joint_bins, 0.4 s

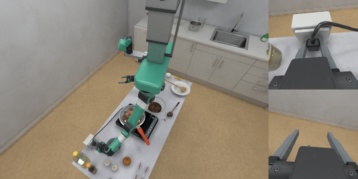R joints 0 -17 126 0 -44 0, 394 -199 194, 91 0 -43, 0 -100 -1, 80. L joints 64 29 45 -123 69 85, 363 510 63, 79 -17 -59, -20 -98 1, 35. Torso joints 317. Base. Camera -126 819 1346, 22 -61 -76, -94 -33 0

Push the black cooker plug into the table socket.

128 129 128 128 128 128 255 124 132 120 130 123 127 0 128 128 128 128
